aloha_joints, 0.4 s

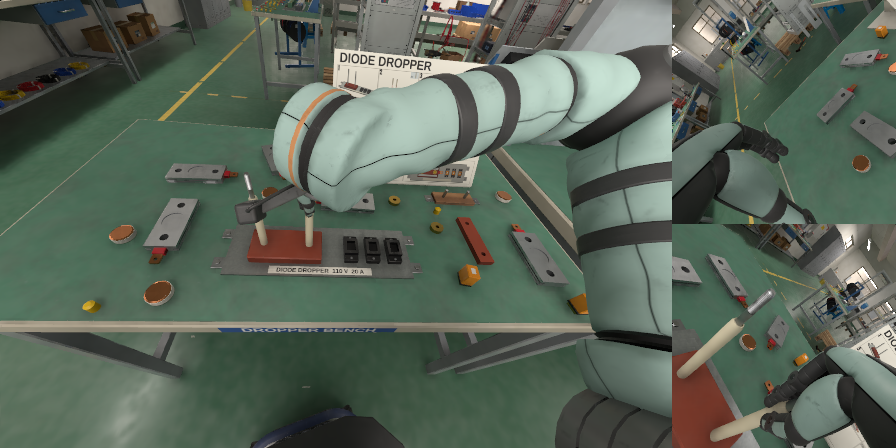R joints 123 60 -79 129 106 -111 132, 489 -79 136, 8 -8 -99, 100 0 9, 7, tips 13 28 105, 20 44 106, 5 51 107. L joints 115 100 -59 103 133 -102 55, 514 338 287, 0 0 -100, -98 20 0, 75, tips 13 4 105, 20 -82 106, 5 -85 105. Torso joints 119. Base. Camera 235 -25 395, 60 -26 -76, -29 -95 9
[2.009, 1.743, -1.034, 1.803, 2.330, -1.780, 0.968, 0.93, 0.013, 0.004, 0.105, 0.020, -0.082, 0.106, 0.005, -0.085, 0.105, 2.143, 1.039, -1.382, 2.251, 1.856, -1.939, 2.307, 0.09, 0.013, 0.028, 0.105, 0.020, 0.044, 0.106, 0.005, 0.051, 0.107, 0.119, 0.000, 0.000, 0.000]

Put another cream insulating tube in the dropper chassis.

[1.910, 1.527, -1.069, 1.743, 2.093, -1.612, 0.994, 0.93, 0.013, 0.005, 0.104, 0.020, -0.083, 0.105, 0.005, -0.084, 0.105, 2.209, 1.062, -1.356, 2.218, 1.946, -1.952, 2.262, 0.43, 0.013, 0.015, 0.104, 0.019, 0.066, 0.105, 0.005, 0.062, 0.105, 0.119, 0.000, 0.000, 0.000]
